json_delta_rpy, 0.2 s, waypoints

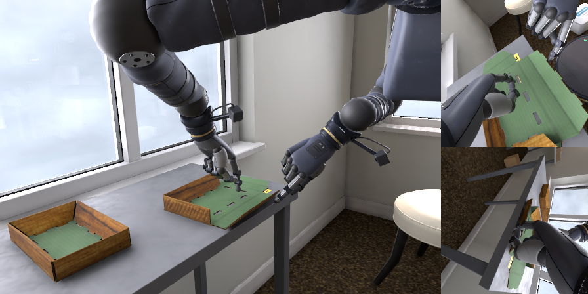R 329 -34 815, 58 -23 -78, 24 96 -10, 0, tips 33 78 95, 27 110 122, 5 40 64, -10 37 59, -22 38 55. L 456 85 822, -6 24 -97, -1 97 24, 0, tips 33 -78 95, 28 -109 122, 5 -40 64, -10 -37 59, -22 -38 54. Camera 18 675 1115, 57 -78 -25, -81 -58 -4

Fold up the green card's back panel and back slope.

{"right": {"position": {"x": 2.8, "y": 0.1, "z": -3.1}, "rotation": {"roll": -2.4, "pitch": 0.7, "yaw": -2.0}, "thumb": {"thumb_x": 0.1, "thumb_y": 0.1, "thumb_z": -0.2}, "index": {"index_x": 1.1, "index_y": -0.3, "index_z": 0.3}, "middle": {"middle_x": 0.0, "middle_y": -0.4, "middle_z": 0.5}, "ring": {"ring_x": -0.2, "ring_y": 0.6, "ring_z": -0.2}, "little": {"little_x": 0.2, "little_y": -0.3, "little_z": 0.3}}, "left": {"position": {"x": 37.2, "y": -0.9, "z": -12.2}, "rotation": {"roll": 0.0, "pitch": -2.5, "yaw": 0.0}, "thumb": {"thumb_x": 0.0, "thumb_y": -0.5, "thumb_z": 0.0}, "index": {"index_x": 1.2, "index_y": -0.7, "index_z": -0.3}, "middle": {"middle_x": 0.0, "middle_y": -0.2, "middle_z": 0.2}, "ring": {"ring_x": -0.1, "ring_y": -0.3, "ring_z": -0.3}, "little": {"little_x": 0.4, "little_y": -0.2, "little_z": 0.6}}}
